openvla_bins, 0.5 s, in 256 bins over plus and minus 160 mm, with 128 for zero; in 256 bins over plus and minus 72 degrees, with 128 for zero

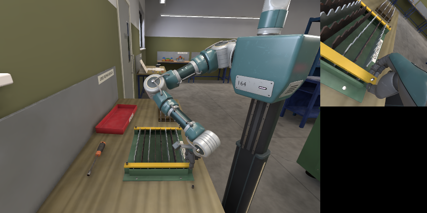R 139 269 686, -3 92 38, -2 -38 92, 18, tips 15 31 124, 24 64 126, 6 64 125, -10 40 64, -21 40 57. Base. Camera 553, 2 -93 -38

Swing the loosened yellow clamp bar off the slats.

127 118 123 128 130 124 9 127 128 128 128 127 128 128 128 128 128 128 125 128 129 126 128 128 128
